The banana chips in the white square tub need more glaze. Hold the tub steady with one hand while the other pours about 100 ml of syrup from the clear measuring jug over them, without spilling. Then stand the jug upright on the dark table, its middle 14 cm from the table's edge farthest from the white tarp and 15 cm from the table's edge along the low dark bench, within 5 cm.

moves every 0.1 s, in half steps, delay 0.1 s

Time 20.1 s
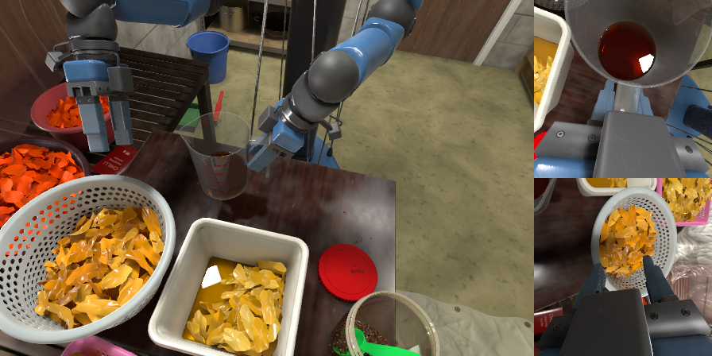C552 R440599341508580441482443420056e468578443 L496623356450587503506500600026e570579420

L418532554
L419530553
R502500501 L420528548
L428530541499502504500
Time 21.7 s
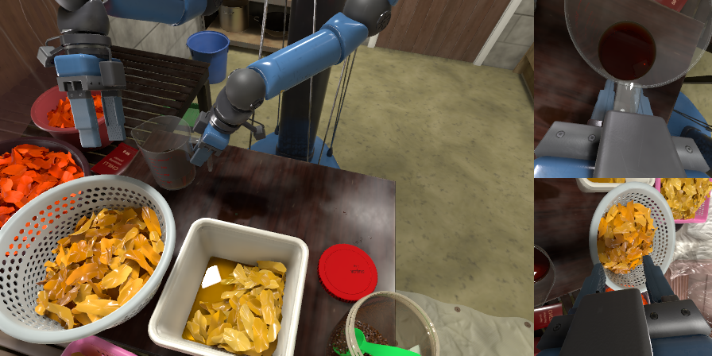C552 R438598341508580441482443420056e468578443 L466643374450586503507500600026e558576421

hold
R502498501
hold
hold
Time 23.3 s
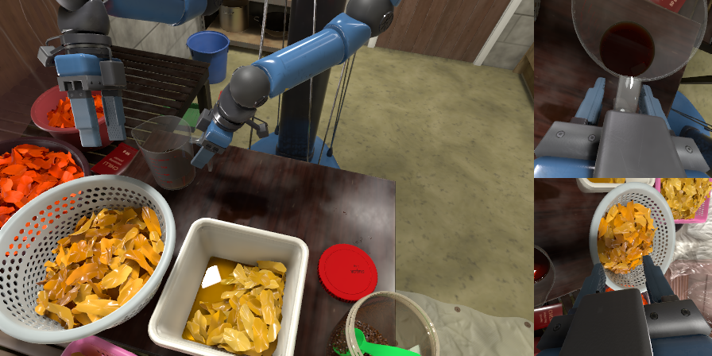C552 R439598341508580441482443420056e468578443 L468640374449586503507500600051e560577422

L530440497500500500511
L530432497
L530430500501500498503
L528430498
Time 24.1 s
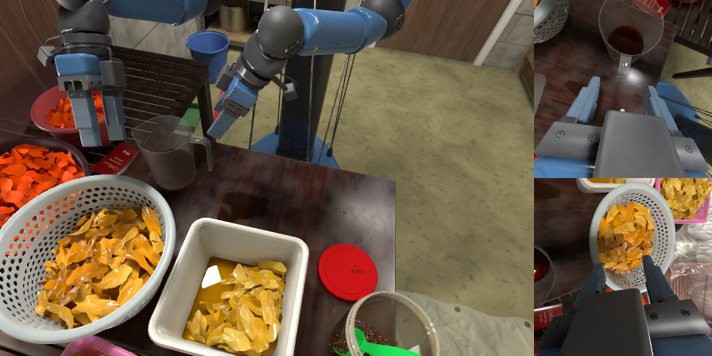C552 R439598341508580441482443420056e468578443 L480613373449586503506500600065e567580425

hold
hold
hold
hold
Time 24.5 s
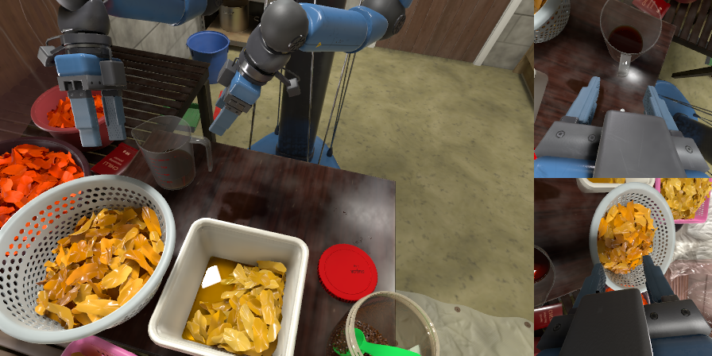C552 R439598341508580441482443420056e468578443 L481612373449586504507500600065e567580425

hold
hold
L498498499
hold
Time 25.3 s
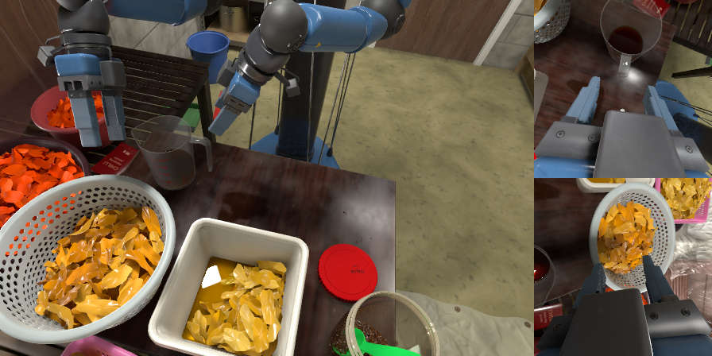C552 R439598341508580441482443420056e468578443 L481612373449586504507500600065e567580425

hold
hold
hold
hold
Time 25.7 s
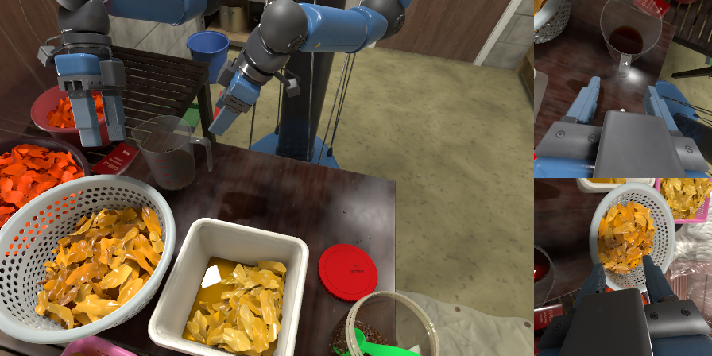C552 R439598341508580441482443420056e468578443 L481612373449586504507500600065e567580425

hold
hold
hold
hold
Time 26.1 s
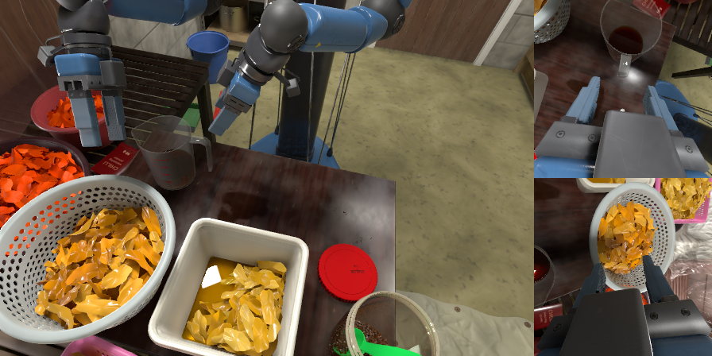C552 R439598341508580441482443420056e468578443 L481612373449586504507500600065e567580425

hold
hold
hold
hold
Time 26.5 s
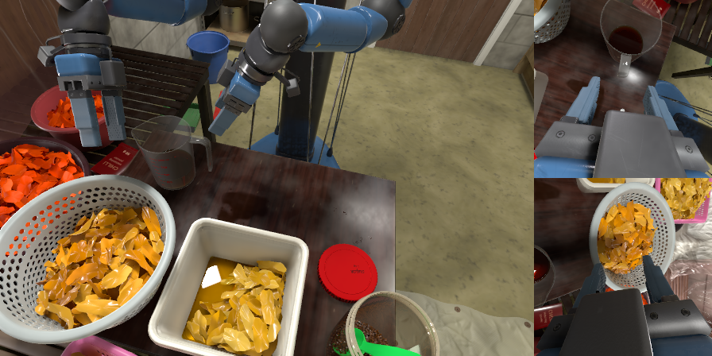C552 R439598341508580441482443420056e468578443 L481612373449586504507500600065e567580425

done
